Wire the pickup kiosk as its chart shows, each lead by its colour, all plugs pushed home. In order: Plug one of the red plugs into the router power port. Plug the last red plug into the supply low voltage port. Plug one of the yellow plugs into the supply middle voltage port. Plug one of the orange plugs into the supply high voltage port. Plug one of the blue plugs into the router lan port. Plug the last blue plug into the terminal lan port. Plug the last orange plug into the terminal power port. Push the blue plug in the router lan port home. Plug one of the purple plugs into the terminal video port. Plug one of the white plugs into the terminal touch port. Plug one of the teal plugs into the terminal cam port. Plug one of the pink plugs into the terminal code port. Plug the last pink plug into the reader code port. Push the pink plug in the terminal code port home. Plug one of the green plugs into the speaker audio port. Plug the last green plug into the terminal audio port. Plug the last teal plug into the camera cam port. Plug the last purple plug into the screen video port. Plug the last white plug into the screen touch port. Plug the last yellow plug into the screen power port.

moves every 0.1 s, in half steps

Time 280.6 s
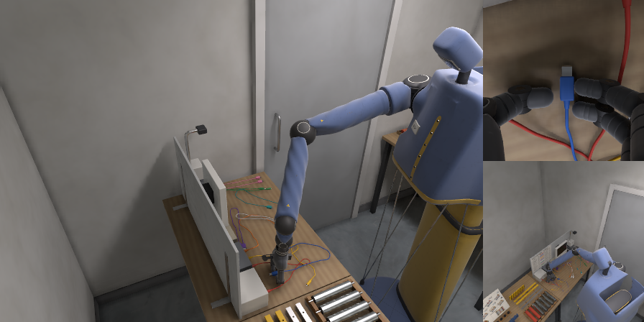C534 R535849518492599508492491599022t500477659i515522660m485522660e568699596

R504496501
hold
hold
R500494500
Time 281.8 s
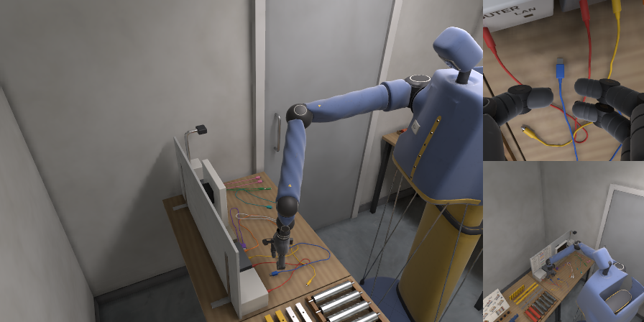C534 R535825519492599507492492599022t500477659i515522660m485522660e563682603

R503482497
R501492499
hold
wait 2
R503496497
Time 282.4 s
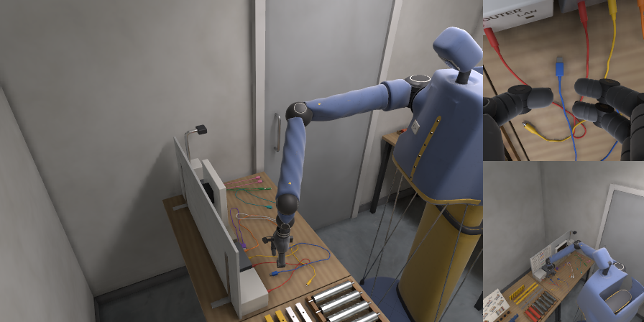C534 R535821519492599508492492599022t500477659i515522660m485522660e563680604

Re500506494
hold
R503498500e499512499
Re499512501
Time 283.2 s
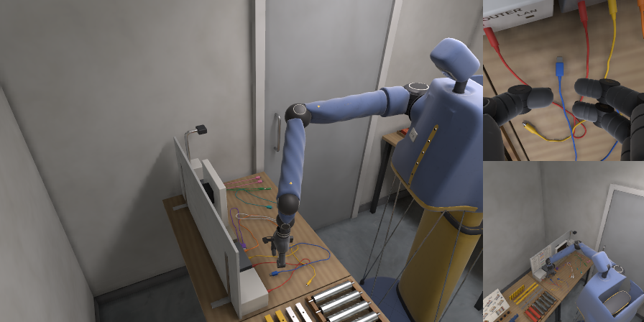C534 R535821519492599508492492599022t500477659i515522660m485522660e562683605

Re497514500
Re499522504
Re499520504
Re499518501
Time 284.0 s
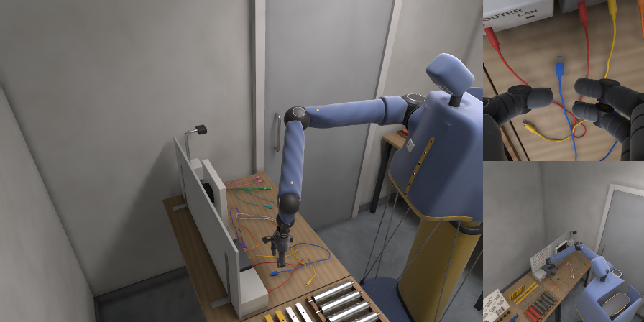C534 R535821519492599508492492599022t500477659i515522660m485522660e562688608

Re501522501
Re500520503
Re501516499
R501498499
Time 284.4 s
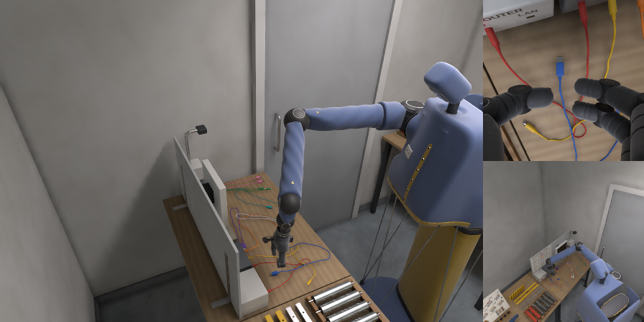C534 R535821519492599508492492599022t500477659i515522660m485522660e562690609

hold
hold
hold
hold
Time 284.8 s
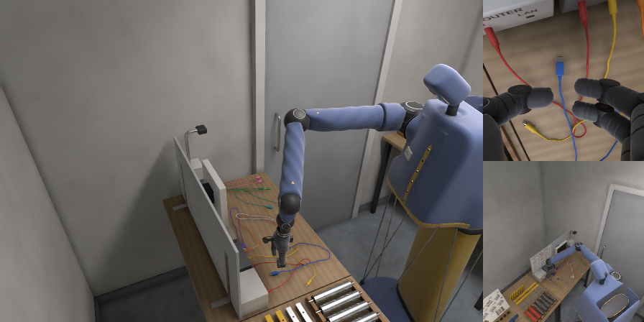C534 R535821519492599508492492599022t500477659i515522660m485522660e562691609

hold
R499502499500508500500t500499500i500501500e502498486
R496504499501520499500e503492481
R497502497500538497500
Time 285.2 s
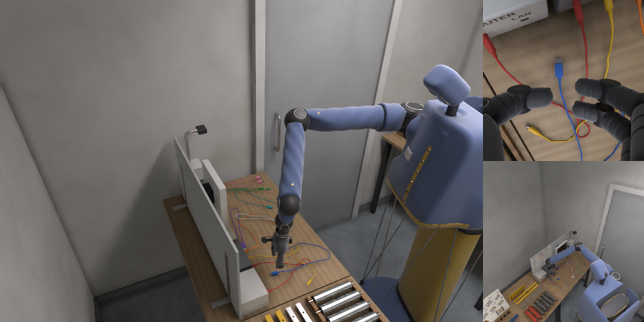C534 R534822519493599509499491600023t500476659i515522660m485522660e562689607

R500500497499556499500e502500486
R501500501499566499500e502498486
R500496500497566497500
R500498497497566497500e499514501
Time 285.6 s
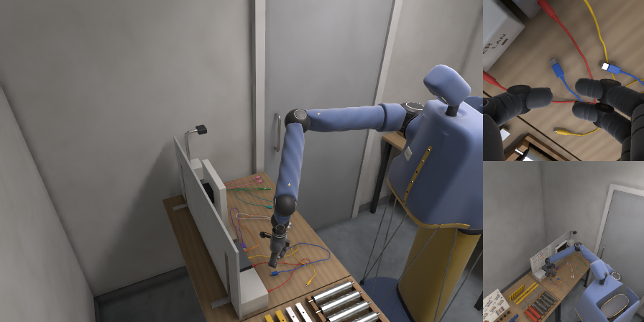C534 R534822519500600508548493587024t500476659i515523660m485522660e563690607

R500500500497566497500e500504500
R501498499497566497500
R501498499497568497500
R501500499497568500500e494530524
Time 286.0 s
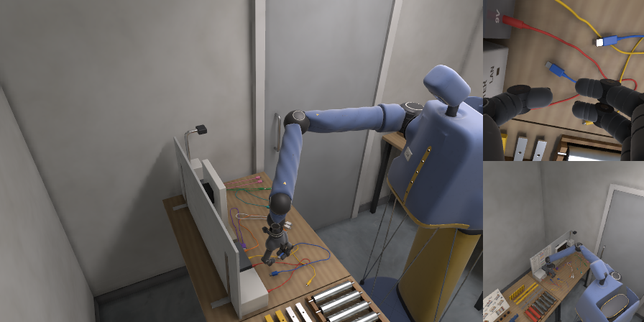C534 R534822519506600505584493553024t500476659i515523660m485522660e562693609

R501498501497566500500e498506517
R503498500496566499500e498502520
R504498498494566500500
R501496499496566502500
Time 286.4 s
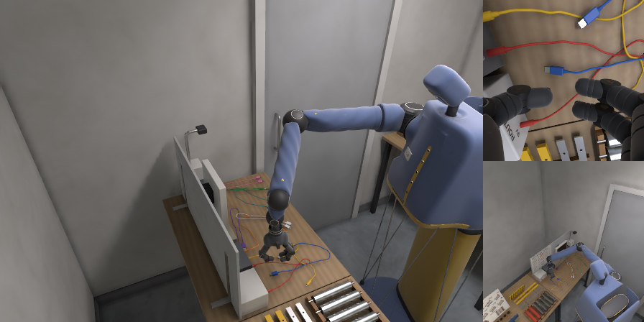C534 R534822519506600500599494513024t500476659i515523660m485522660e561695615

R503500500496566502500
R504500498496566502500
R503498500497566503500
R503498497497566503500
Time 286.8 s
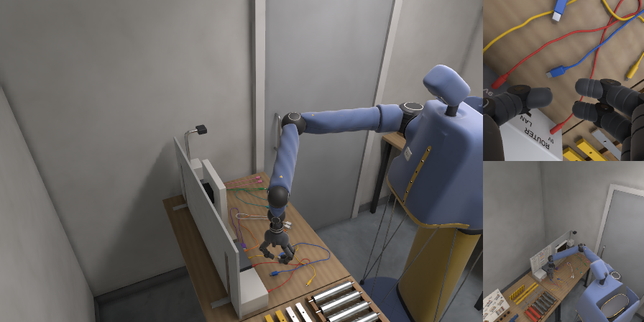C534 R534822519503600494591495459024t500476659i515523660m485522660e561702623

R503498497497566503500
R504500498497568503500e499492507
R503498500499566504500
R504496498499562504500
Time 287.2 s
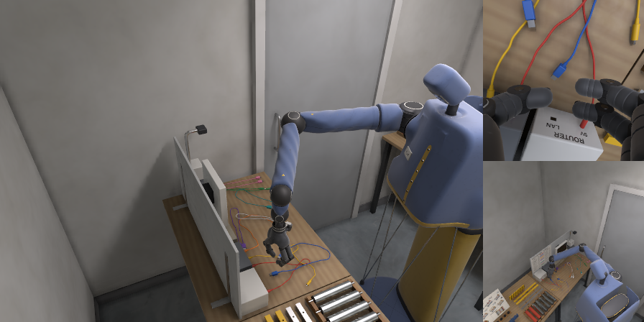C534 R534822519497600493560496420024t500476659i515523660m485522660e561702625

R506502500499556504500
R500496500499540504500
R501498499500524503500e500506494
R503498497500512500500
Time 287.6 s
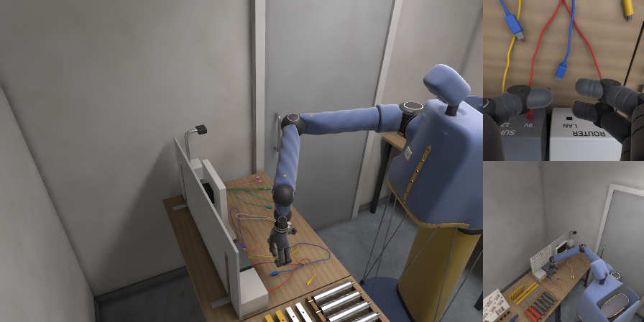C534 R534823519493600493537496407024t500476659i515523660m485522660e561706627

hold
hold
hold
R503510497500502500500
R503524497500504500500
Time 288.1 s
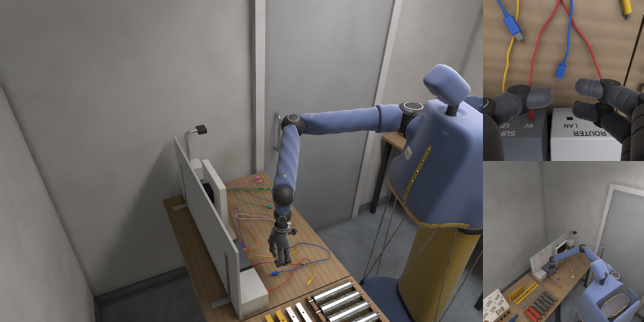C534 R534823519493600493536496407024t500476659i515523660m485522660e561706626

R503544497499508501500
R503558497499512501500
R503566497500516500500
R504566496500516503500e505546486
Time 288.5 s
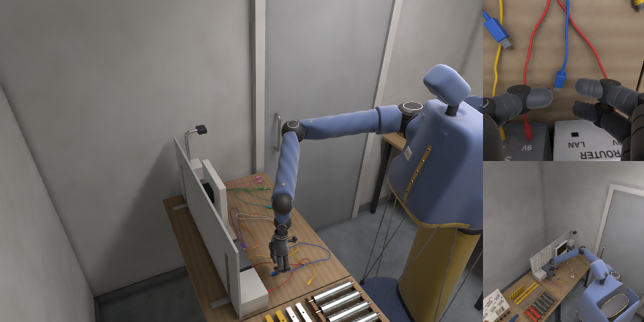C534 R534835519493600493528496404024t500476659i515523660m485522660e562715625

R504562496500512503500e505540486
R503556497499510501500e505540488
R501540499
R503526500
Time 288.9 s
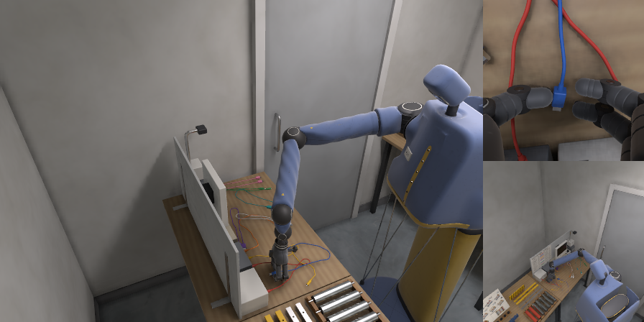C534 R534848518492599494521496402024t500476659i515523660m485522660e563723623

hold
hold
R501498499
hold
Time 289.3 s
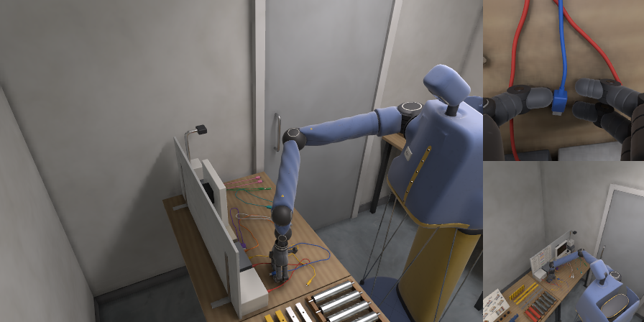C534 R534849518492599493521495402024t500476659i515523660m485522660e563724623

hold
hold
R503500497
R503502497
R501506499
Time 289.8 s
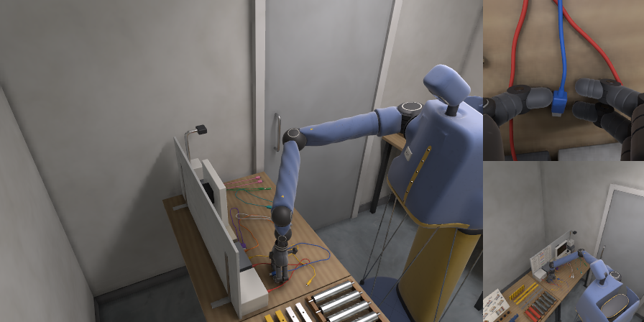C534 R534850518492599493521495402024t500476659i515522660m485522660e563724622

R503508500
R503496500m500501500
hold
hold
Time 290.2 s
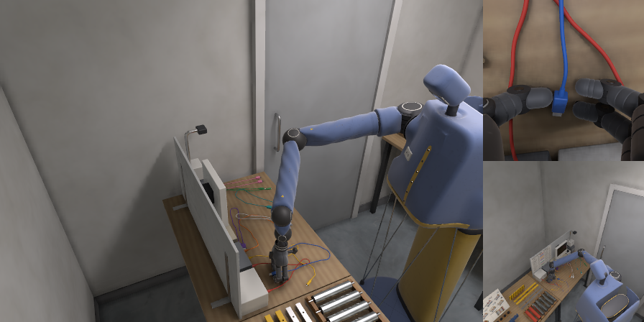C534 R534850518492599493521495402024t500476659i515523660m485523660e563724623

hold
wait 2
R500500497t500505500i500495500m500495500
R497502497
Rt500505500i500495500
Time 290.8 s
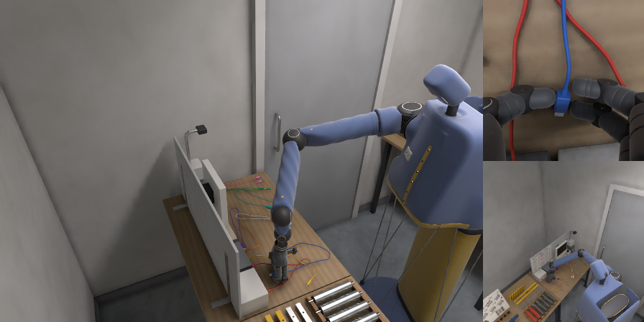C534 R533850518492599493521495402016t500480658i515519660m485519660e563724622

Rt500503500i500495500m500495500
Rt500503500i500495500
Rt500503500i500496500m500495500
Rt500498500i500499501m500501500
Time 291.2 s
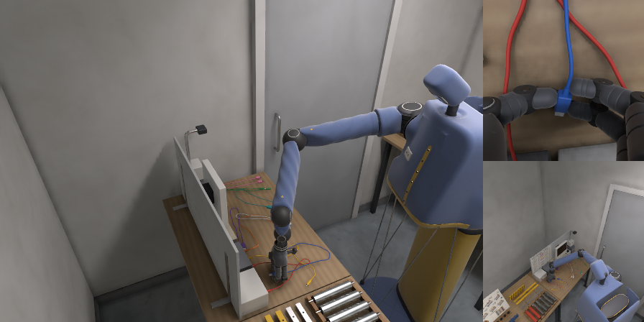C534 R533850518492599493521495402010t500482659i515514660m485515660e563724622

Rt500505497i500496498m500495498
Rt500512493i500491495m500489494
Rt500517490i500487493m500485492
Rt500515492m500487494
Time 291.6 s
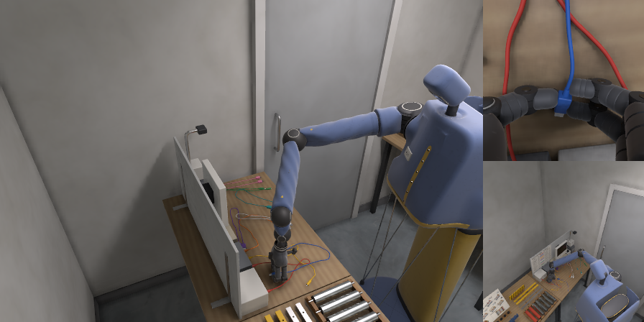C534 R533850518492599493521495402007t500484657i515513659m485514659e563724622

Rt500511495i500492497m500490496
hold
Rt500511494i500491496
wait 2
R501482499
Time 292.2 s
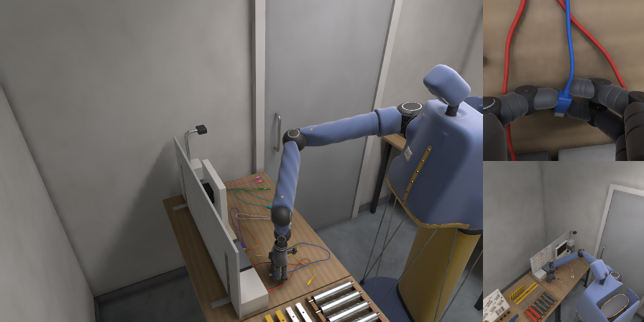C534 R533850518492599493521495402007t500484658i515513659m485514660e563724622

R503464497501498501500
R506444497502488510500
R507434495499478518500
R509432490498470523500
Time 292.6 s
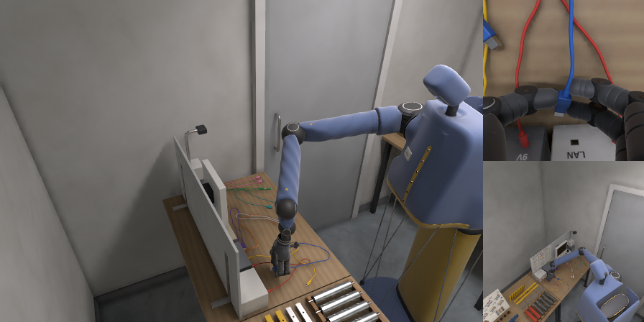C534 R534838517483598492532497405007t500484658i515513659m485514660e562717625

R511444483497464527500t500512493m500489494e495452517
R497472470495464526500t500511494m500489495
R479500464492468523500t500513493i500490495m500488494
R463530466495480514500t500515491i500488494m500487493
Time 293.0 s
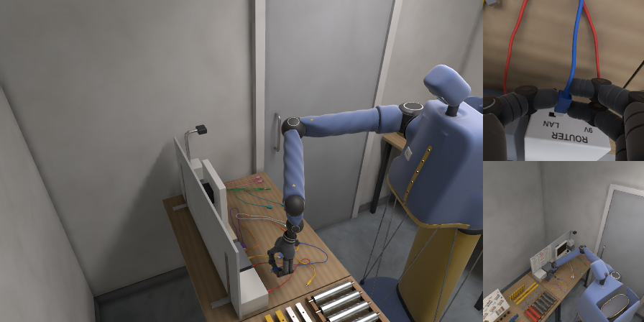C534 R531834511469594483554502416007t500484658i515513659m485514660e561711627

R454544474t500516490i500487493m500486492
R464540480
R477526487499500501500
R491510495
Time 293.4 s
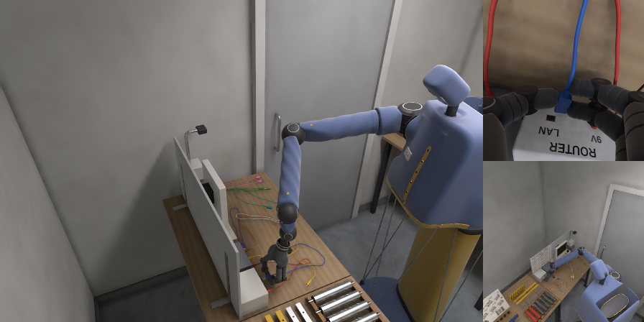C534 R524842508469593482555503417007t500484658i515512659m485514660e562717623

Rt500513493i500490495m500488494
R501498499t500511494i500491496m500490495
hold
hold
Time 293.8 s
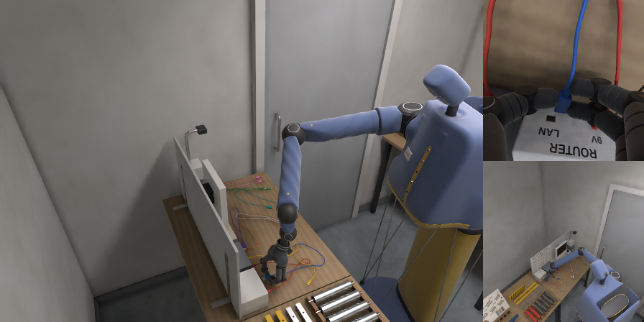C534 R524842508468593482555502417007t500484658i515513659m485514660e562717623

hold
R500498500
R494498500
R490498499499500499500
R490498499e500498497
